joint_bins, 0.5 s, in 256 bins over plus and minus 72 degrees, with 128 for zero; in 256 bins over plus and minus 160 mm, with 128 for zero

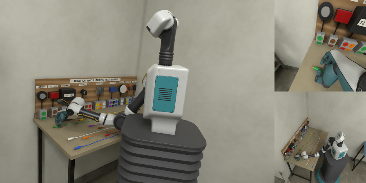R joints 28 -3 76 -18 -60 60, 633 -231 18, 31 28 -91, 67 -74 0, 9, tips 18 30 106, 18 64 108, 6 43 75, -10 40 66, -21 39 60. Torso joints 339. Base. Camera 78 813 555, 5 -97 -22, -99 -8 12

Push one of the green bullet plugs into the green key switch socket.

127 129 122 131 136 126 21 128 130 128 128 126 128 128 128 128 128 128 128 128 128 128 128 128 128 128
